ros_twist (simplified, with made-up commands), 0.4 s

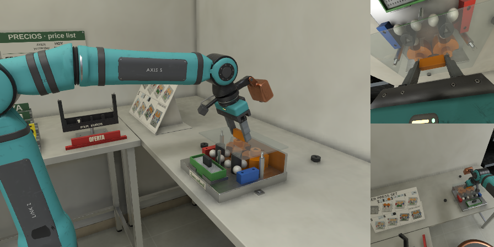R 576 167 134, 35 14 -93, -37 93 0, 60. Camera 341 -631 446, 7 94 -32, 100 -9 -3

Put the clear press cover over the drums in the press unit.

twist: {linear: {x: 0.001, y: 0.001, z: -0.021}, angular: {x: 0.00, y: 0.00, z: 0.00}}
gripper: {position: 0.050}
